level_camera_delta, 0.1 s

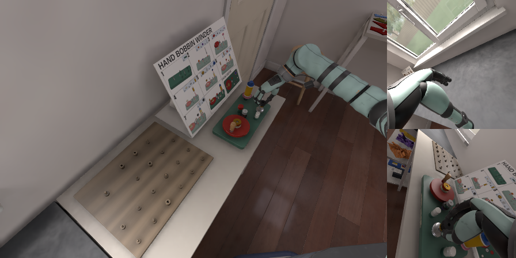R 290 535 546, 1 100 -1, -98 1 -20, 18, tips 11 25 104, 20 55 105, 5 55 104. L -111 294 -304, 0 100 0, 100 0 8, 81, tips 13 10 103, 18 -89 104, 3 -90 105. Base. Camera 612, 2 79 61, 100 -3 0

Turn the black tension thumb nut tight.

R499500500501552501485t504519493i498491497m499492497 L500500500500500500500 B500500500
